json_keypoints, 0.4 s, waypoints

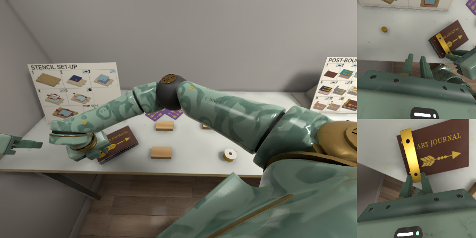R 510 71 64, 25 -1 -97, 2 -100 1, 22. L 583 221 170, 34 -33 -88, -70 -71 0, 19. Base. Head -34 47. Camera 127 -45 536, 56 -38 -73, -57 -83 0
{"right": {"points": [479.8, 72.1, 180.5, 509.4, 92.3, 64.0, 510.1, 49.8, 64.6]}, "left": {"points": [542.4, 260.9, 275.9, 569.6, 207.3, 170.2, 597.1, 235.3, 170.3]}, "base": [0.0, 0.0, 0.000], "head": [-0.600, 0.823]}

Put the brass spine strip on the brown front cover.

{"right": {"points": [482.4, 87.9, 170.0, 514.8, 96.3, 54.4, 515.1, 76.0, 54.8]}, "left": {"points": [542.4, 260.9, 276.4, 569.6, 207.3, 170.7, 597.0, 235.3, 170.8]}, "base": [0.0, 0.1, 0.000]}
